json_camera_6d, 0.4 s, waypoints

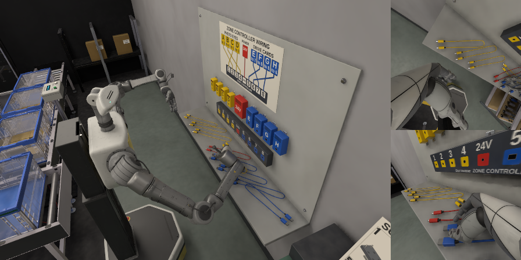R 139 151 1526, -46 34 82, 65 -51 57, 10, tips 15 32 134, 17 69 135, 7 47 80, -11 43 71. L -165 -174 1688, 15 85 -51, -33 -44 -84, 104, tips 9 10 133, 25 -112 135, 6 -113 135, -11 -113 131. Base. Camera 1856, -10 -79 -60
{"right": {"position": [0.139, 0.151, 1.526], "rotation": [-0.612, -0.791, -0.017, 0.646, -0.512, 0.566], "gripper": 0.010, "thumb": [0.015, 0.032, 0.134], "index": [0.017, 0.069, 0.135], "middle": [0.007, 0.047, 0.080], "ring": [-0.011, 0.043, 0.071]}, "left": {"position": [-0.165, -0.174, 1.688], "rotation": [0.934, -0.289, -0.212, -0.327, -0.442, -0.835], "gripper": 0.104, "thumb": [0.009, 0.010, 0.133], "index": [0.025, -0.112, 0.135], "middle": [0.006, -0.113, 0.135], "ring": [-0.011, -0.113, 0.131]}, "base": [0.000, 0.000, 0.000]}

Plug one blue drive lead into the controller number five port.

{"right": {"position": [0.140, 0.156, 1.530], "rotation": [-0.612, -0.791, -0.016, 0.647, -0.513, 0.565], "gripper": 0.010, "thumb": [0.016, 0.033, 0.134], "index": [0.017, 0.069, 0.135], "middle": [0.006, 0.047, 0.080], "ring": [-0.011, 0.043, 0.072]}, "left": {"position": [-0.165, -0.174, 1.688], "rotation": [0.934, -0.289, -0.212, -0.326, -0.442, -0.835], "gripper": 0.104, "thumb": [0.009, 0.010, 0.133], "index": [0.025, -0.112, 0.135], "middle": [0.007, -0.113, 0.135], "ring": [-0.011, -0.113, 0.131]}, "base": [0.000, -0.001, 0.000]}
